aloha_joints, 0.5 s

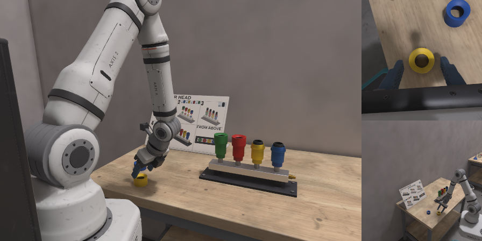R joints 27 31 138 83 36 17, 441 -52 56, 34 48 -81, 82 -57 1, 64. Torso joints 522. Camera -354 -274 432, 97 10 -23, 10 -100 -2
[0.479, 0.547, 2.414, 1.456, 0.621, 0.300, 0.58, 0.522]

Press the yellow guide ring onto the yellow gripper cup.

[0.444, 0.596, 2.406, 1.546, 0.613, 0.232, 0.58, 0.522]
